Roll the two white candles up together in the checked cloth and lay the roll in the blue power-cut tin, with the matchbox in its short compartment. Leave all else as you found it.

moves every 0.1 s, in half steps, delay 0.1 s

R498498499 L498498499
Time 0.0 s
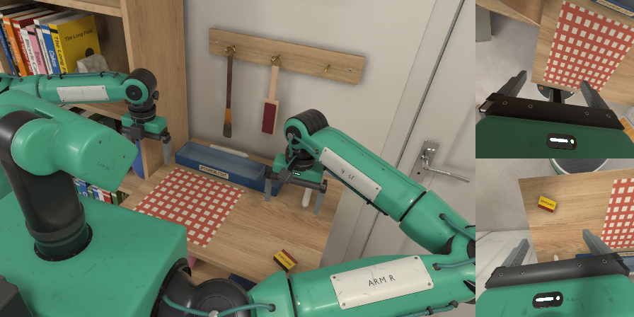C537 R540649404500600501405499532110e596610331 L443651447500600499595500467110e352610453

B499500505
B498502516
B496503532
B493504548
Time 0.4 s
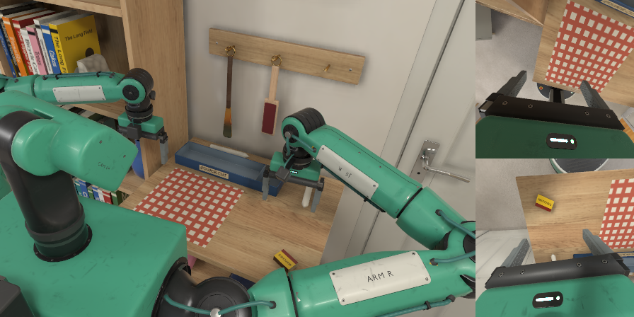C537 R538650406499600501404499529110e596610334 L440651447500600499595500470110e349610451

B491505560
B490506567
B490507571
B490506571
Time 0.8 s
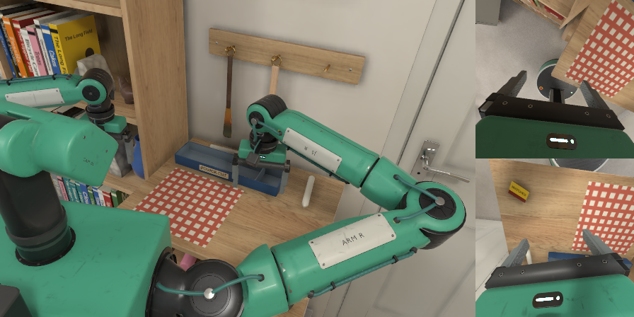C537 R517649420499600500401499512110e589610357 L414651443500600499599500488110e326610433

B491506565
B492505556
B494504543
B496502528
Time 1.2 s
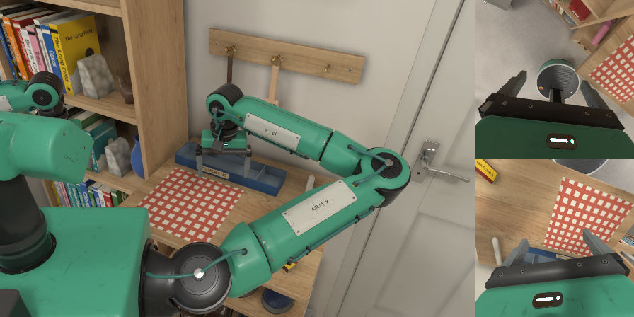C537 R495649431500600500400500494110e576610383 L389651435500600500600500506110e304610407

B498501511
hold
hold
hold
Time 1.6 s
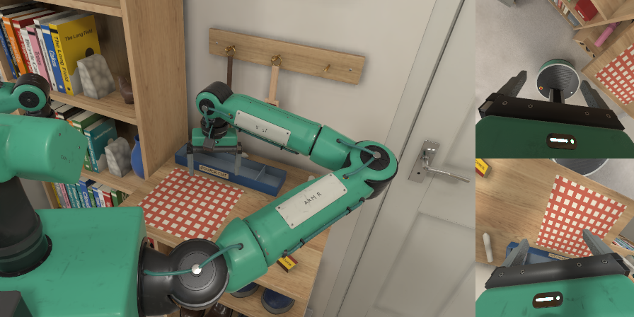C537 R491649432499600500400499491110e572610389 L385651433500600499600500509110e299610400

hold
R526506507500504500460
R560516520500510500460
R591526530500516500460
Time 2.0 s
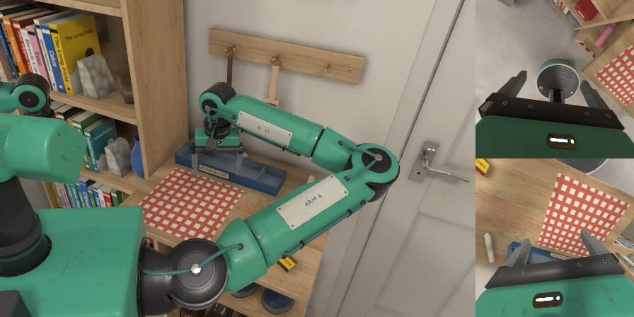C537 R495650434499600500400499493091e573611388 L385651433500600499600500509110e299610400

R606532536500520500464
R615534540501520498500
R617534540501520498500e526530450
R617534540501520498500e519522458
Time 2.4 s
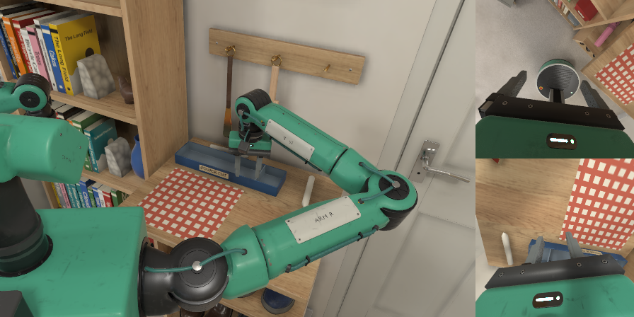C537 R517657441499600500400499506045e580620377 L385651433500600500600500509110e299610400

R616534542501520498500e513518468
R616534542501522498500
R616534542501522498500
R614532541501520498500
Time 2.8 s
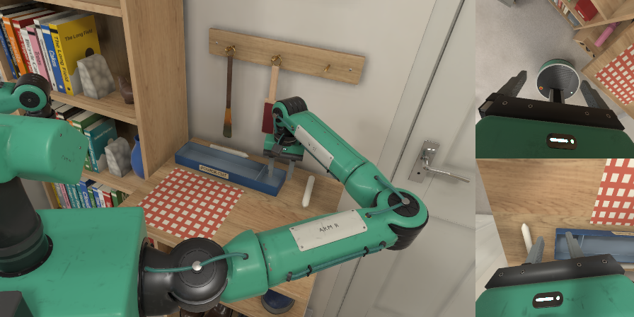C537 R542665450499600500402499522045e584624369 L385651433500600499600500509110e299610400

R609530538501518498500
R592526533501516498500
R568518527502512497500
R535508515
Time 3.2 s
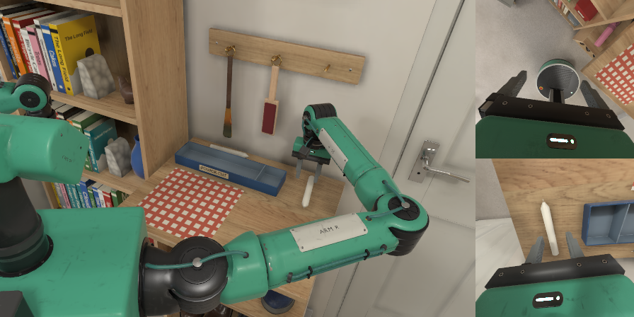C537 R564672458499600499406499534045e584627368 L385651433500600500600500509110e299610400

R509500505501502498500
R498496499
hold
hold
hold
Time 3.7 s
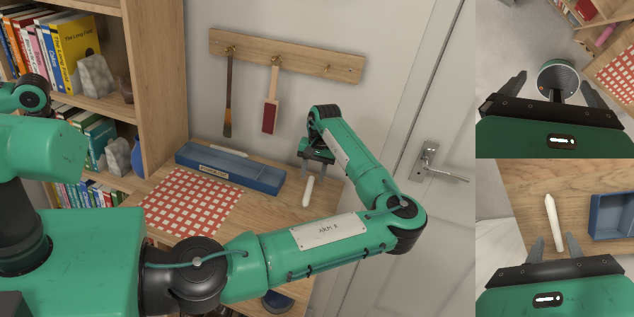C537 R567673459500600500407500536045e584627369 L385651433500600499600500509110e299610400

R497496498
R495494497
hold
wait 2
R496520495500496500500
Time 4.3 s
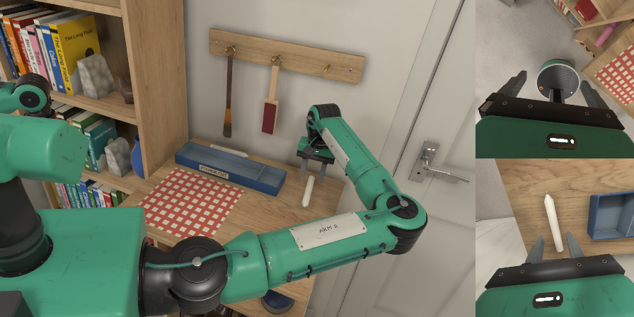C537 R566672459500600500407500536045e584627369 L385651433500600499600500509110e299610400

R494542494500494500500
R494554494500494500500
R497548498
R497538496e498498503
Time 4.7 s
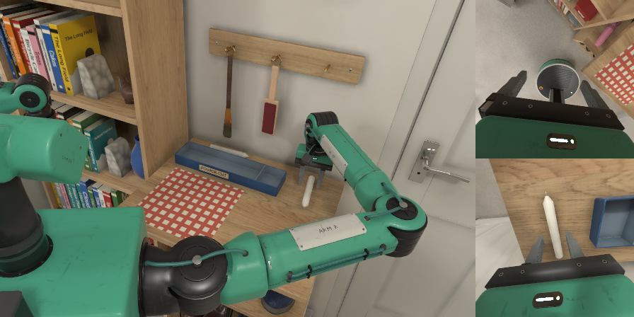C537 R566680459500600500405500533045e584628368 L385651433500600499600500509110e299610400

R497526496
R498512499
R498502499
hold
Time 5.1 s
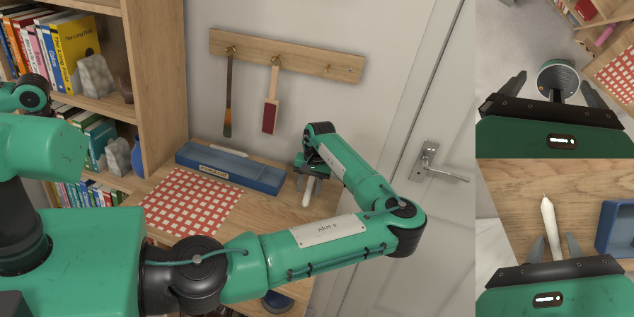C537 R566686459500600500405500532045e584628368 L385651433500600500600500509110e299610400

hold
hold
hold
R499498497500500500469
hold
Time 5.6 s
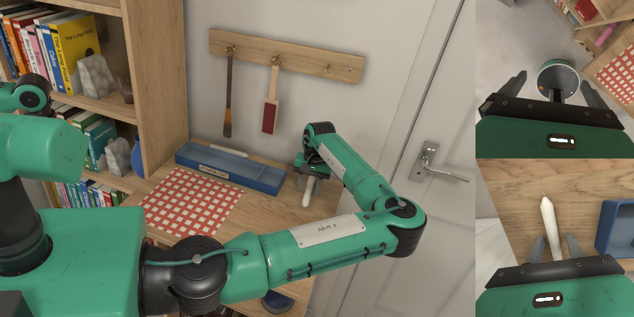C537 R566686459500600500405500532045e584628368 L385651433500600499600500509110e299610400

hold
hold
hold
hold
R498472499
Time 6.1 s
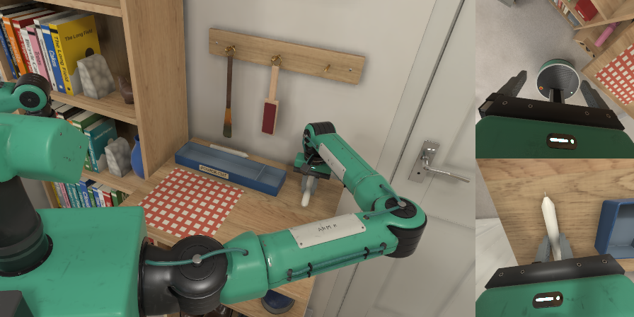C537 R566686459500600500405500532019e584628368 L385651433500600499600500509110e299610400

R495446497500502500500
R480438487500514500500
R460450473501530498500
R430470454501552498500
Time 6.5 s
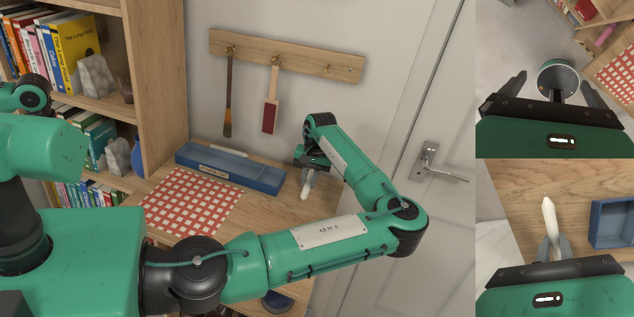C537 R563677457500600500408500539019e584627367 L385651433500600499600500509110e299610400

R404488435500574500500
R389498424502586501500
R386498422502590501500
R381498426499596502500
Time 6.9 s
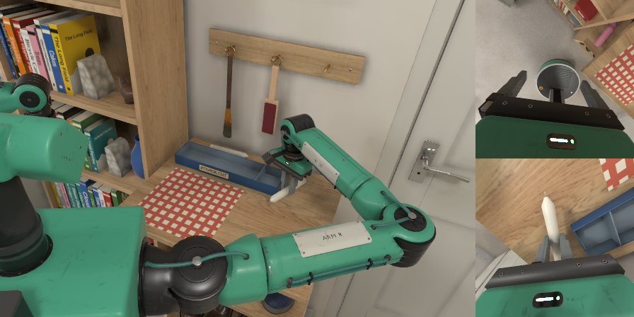C537 R544675444501600501440500580019e586628363 L385651433500600499600500509110e299610400

R381498433499598502500
R387500448499598502500e490484534
R392500460501600503500e485476547
R398498470502600501500e477472561
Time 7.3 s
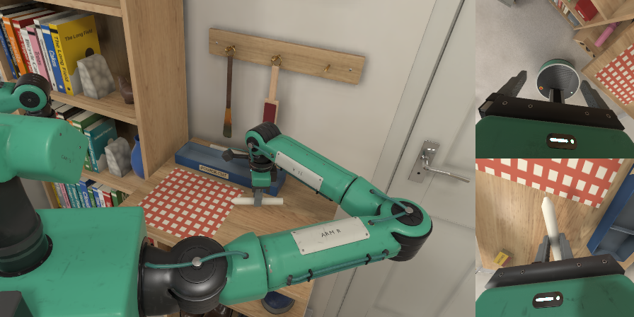C537 R520675432501600500507500600019e585627365 L385651433500600499600500509110e299610400

R400498478500600500500e471470573
R406498491500602500500e465470579
R410498500500602500500e462470580
R417498513502602501500e455472580
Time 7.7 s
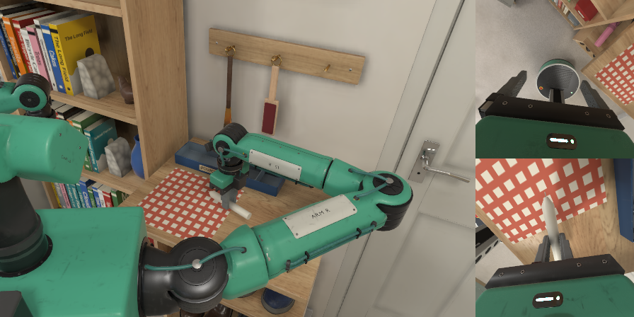C537 R500675429501600500572500570019e580621379 L385651433500600499600500509110e299610400

R423498523502600501500e449474579
R429498533502600501500e444474576
R432500540502600501500e445474570
R439502539502592501500e448476560
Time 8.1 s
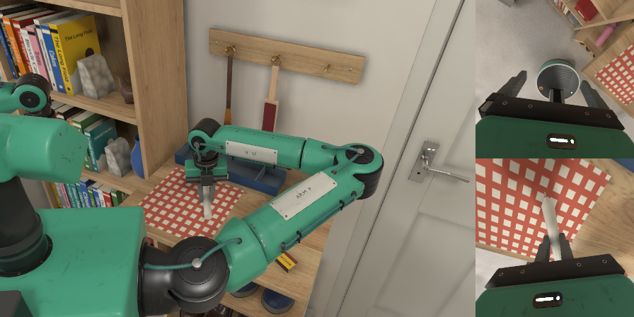C537 R484675435500600500600500504019e569615395 L385651433500600499600500509110e299610400

R449508533500578500500e452488553
R468530521500550500500e468504537
R486552508
R498548499502504501500
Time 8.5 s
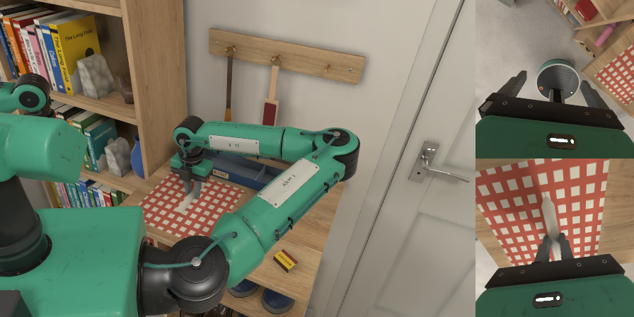C537 R475680441500600499591500459019e560613406 L385651433500600499600500509110e299610400

R502530497
R502514497
hold
hold
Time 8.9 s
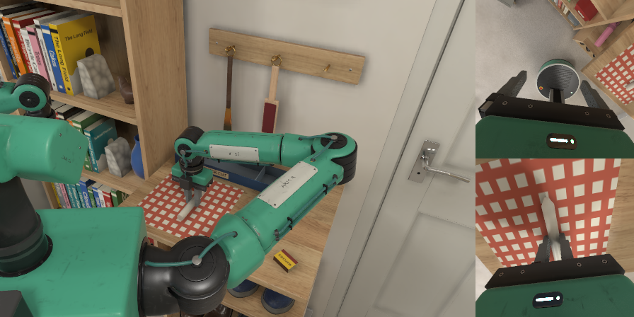C537 R475686441500600500591500458019e560616407 L385651433500600500600500509110e299610400

hold
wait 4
R501500498500500500525
hold
hold
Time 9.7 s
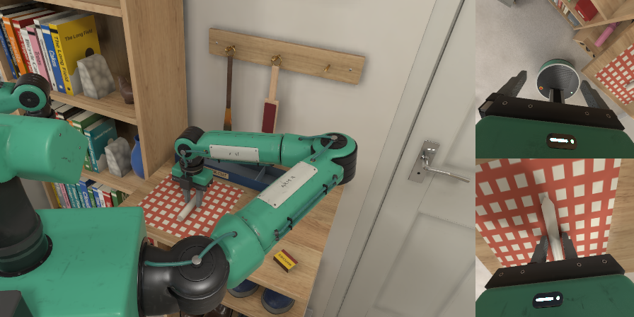C537 R475686441500600500591500458040e560616407 L385651433500600499600500509110e299610400

hold
R498482499501502498500
R498454499
R497444514502518497500
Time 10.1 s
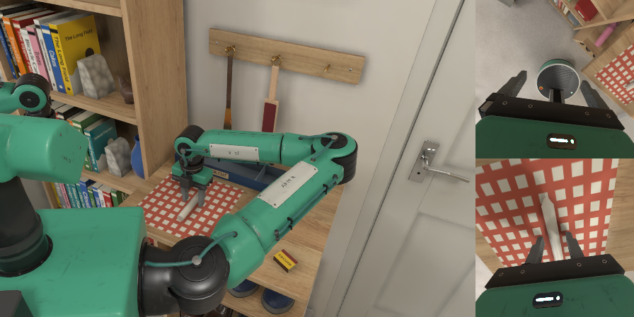C537 R475684442500600500591500458044e560616407 L385651433500600499600500509110e299610400

R495458541507546492500
R493476574512572491500e455474535
R495484603518590489500e444472542
R503486621520594488500e438476545
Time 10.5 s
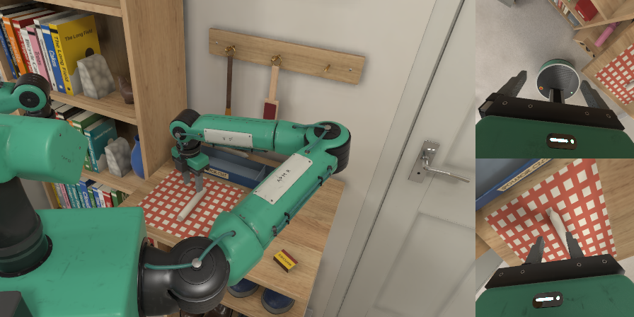C537 R474676453506600505569499427044e555611410 L385651433500600500600500509110e299610400

R512488630521590491500e439486544
R519488637522580494500e440494542
R525490636524572495500e438498541
R529490636523566497500e436502540
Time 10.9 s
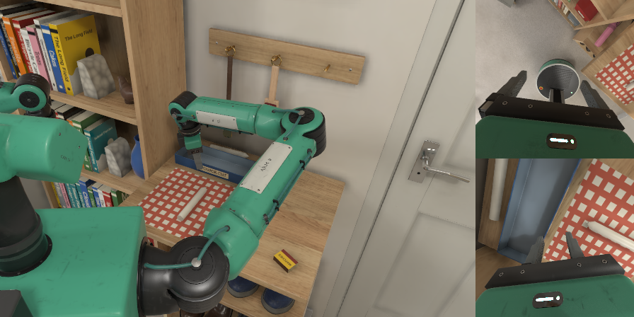C537 R477674481517598511513509401044e543607419 L385651433500600499600500509110e299610400

R529490636523560497500
R529492624520552497500
R522494600517540498500
R517494564512526500500
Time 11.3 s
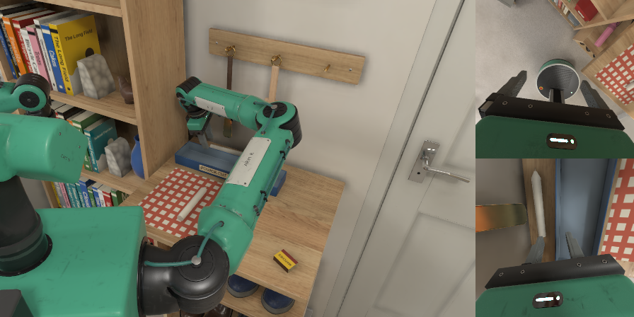C537 R483672507524596515472522407044e530608427 L385651433500600499600500509110e299610400

R508496527507512499500
R503498504
hold
hold
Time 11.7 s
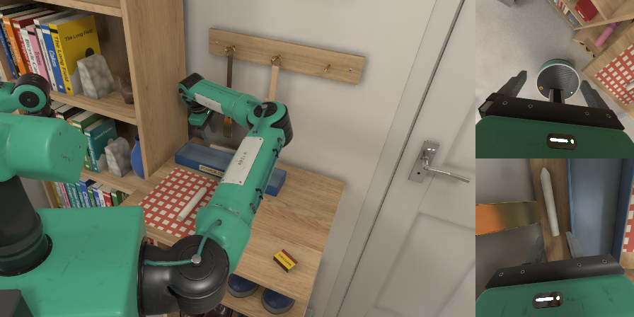C537 R484672513526595517464526410044e525609429 L385651432500600500600500509110e299610400

R510520503500500500483
R518542505
R521554507
R518550505
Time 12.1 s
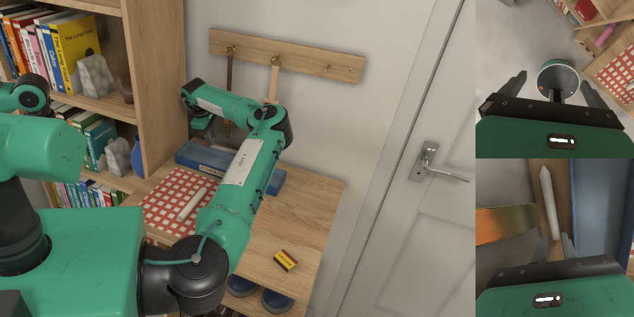C537 R487678514526595517464526410027e525612429 L385651433500600499600500509110e299610400

R511538504
R508526502
hold
R501502498
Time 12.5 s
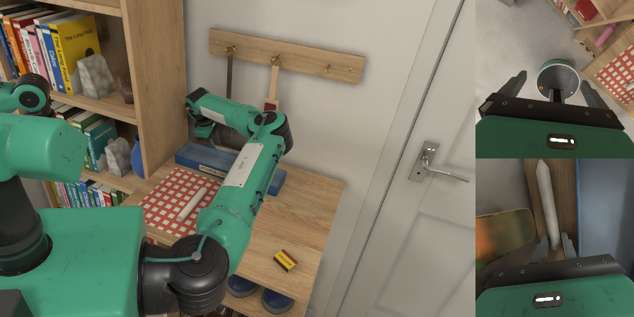C537 R489685516526595517464526410027e526616430 L385651433500600499600500509110e299610400

hold
hold
R501500498500500500486
hold
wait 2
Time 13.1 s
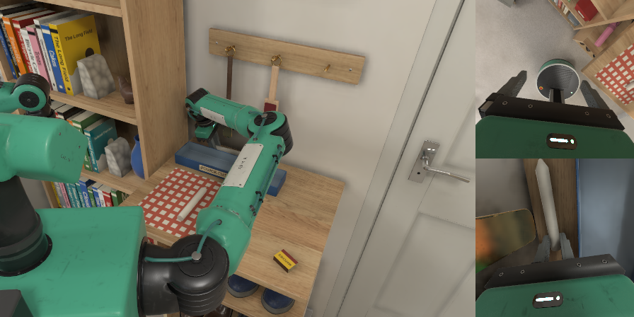C537 R489686516526595517464526410021e526617430 L385651433500600500600500509110e299610400

hold
R495480493
R485454487500500500504
R473424475
R464414457
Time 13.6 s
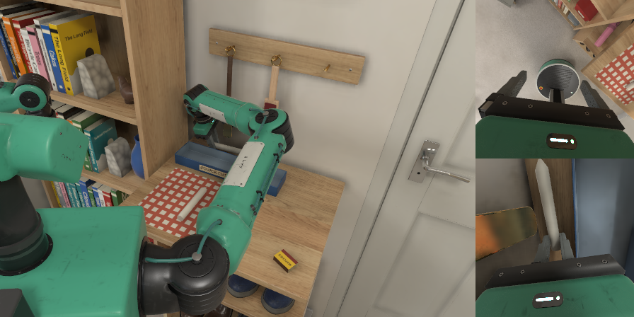C537 R487680514525595517464526410021e526615430 L385651433500600499600500509110e299610400

R469432428501500503500e527454476
R480462401500500504500
R490486380496494507500
R493496365494486506500
